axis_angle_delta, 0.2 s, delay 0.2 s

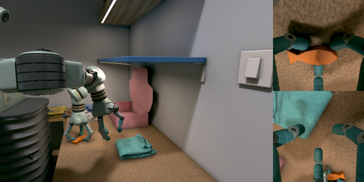R 516 -163 92, 27 0 -96, -96 -3 -27, 54, tips 0 -35 146, 31 18 146, -30 17 146. L 376 -5 -1, 0 -1 -100, 7 100 -1, 43, tips 0 29 132, 24 -12 131, -27 -16 132. Base. Camera 463 -840 385, 23 96 -17, 97 -23 1

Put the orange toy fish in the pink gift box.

right position: 0.0 0.0 0.0; gripper: 5.4; thumb: 0.0 0.0 0.0; index: -0.1 0.0 0.0; middle: 0.0 0.0 0.0
left position: 0.0 0.0 1.2; rotation: 0.51 0.84 0.16 0.1; gripper: 2.8; thumb: 0.0 -0.2 -0.1; index: -0.4 -0.2 -0.1; middle: 0.6 0.4 -0.3
base: 0.0 0.0 0.0
